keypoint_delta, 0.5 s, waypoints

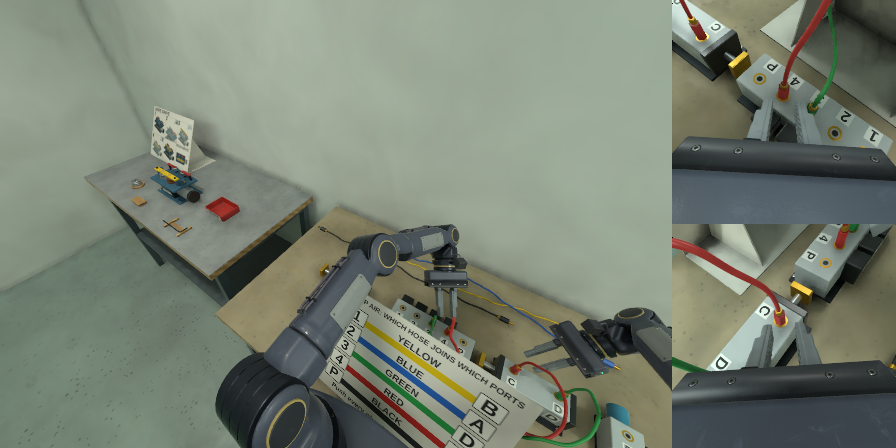R 500 695 243, -74 67 -6, -7 1 100, 26. L 321 696 376, -1 64 -77, -100 0 2, 26. Base. Camera 795, 0 68 74, 100 0 0

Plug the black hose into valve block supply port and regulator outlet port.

R484463535549541506558545506 L436463563506543546505548557 B500500500
